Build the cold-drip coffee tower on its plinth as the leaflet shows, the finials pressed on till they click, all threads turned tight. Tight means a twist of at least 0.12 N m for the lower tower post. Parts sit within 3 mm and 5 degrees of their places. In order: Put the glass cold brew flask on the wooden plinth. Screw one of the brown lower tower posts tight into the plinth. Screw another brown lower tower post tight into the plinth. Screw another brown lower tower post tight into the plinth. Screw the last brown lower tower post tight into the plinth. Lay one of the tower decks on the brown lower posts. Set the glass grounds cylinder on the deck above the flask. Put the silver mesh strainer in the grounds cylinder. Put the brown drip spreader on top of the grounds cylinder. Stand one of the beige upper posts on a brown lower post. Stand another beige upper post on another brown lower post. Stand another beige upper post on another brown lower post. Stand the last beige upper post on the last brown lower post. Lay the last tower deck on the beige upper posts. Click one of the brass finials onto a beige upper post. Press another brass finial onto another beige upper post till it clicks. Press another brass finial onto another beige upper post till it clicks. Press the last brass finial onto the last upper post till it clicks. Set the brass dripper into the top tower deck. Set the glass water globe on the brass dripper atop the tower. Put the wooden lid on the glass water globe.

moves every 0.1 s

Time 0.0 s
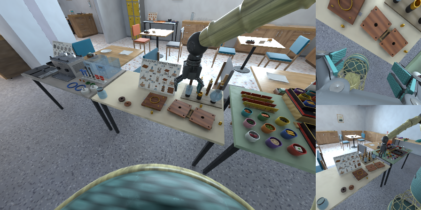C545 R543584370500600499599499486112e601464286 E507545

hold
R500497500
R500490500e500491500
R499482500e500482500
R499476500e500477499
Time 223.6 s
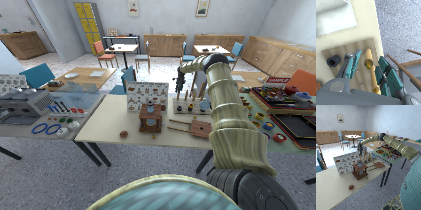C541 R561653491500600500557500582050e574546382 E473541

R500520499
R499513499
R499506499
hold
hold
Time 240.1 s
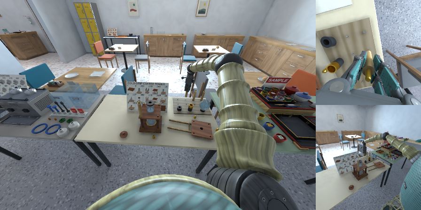C541 R582647489500600500556500583021e588542378 E473541

R483474478
R473469466
R465468458
R462471454e507454477
R460474452e505458477
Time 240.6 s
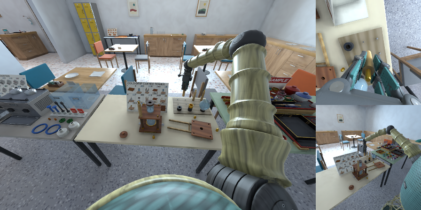C541 R567632472500600501556499583021e592518367 E473541

R462476453e501461478
R462478453e497462478
R461479452e494464478
R459479451e491465478
R460479451e490467479
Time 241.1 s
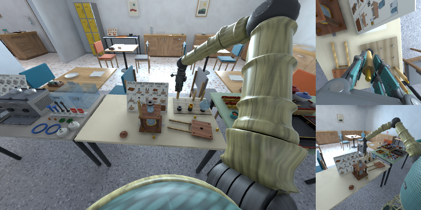C541 R549621449501600501556498583021e590498355 E473541

R459480451
R460482451
R459483451
R459484451e485474480
R459484451499500501500
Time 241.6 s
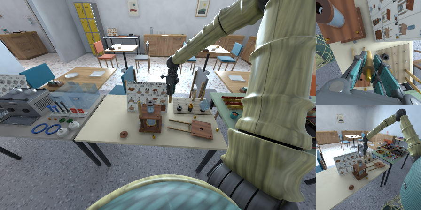C541 R526611421501600501556498583021e582481344 E473541

R459486451
R459488450
R459491451e477480482
R462495455e478485486
R468501462e478489490
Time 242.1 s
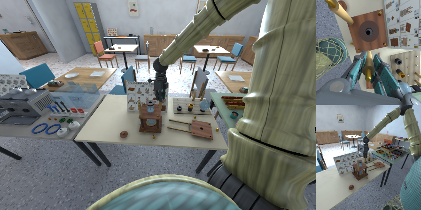C541 R505606396501600501556498583021e570469333 E473541

R478507474e483495497
R487511486
R494508494
hold
hold
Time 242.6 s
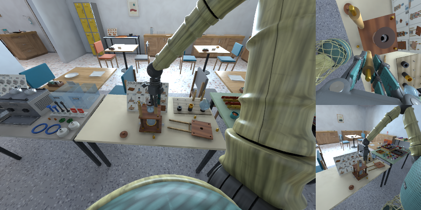C541 R498609388500600500556499583021e564468333 E473541

hold
R500500500
R502501499
R503502499
R504502499
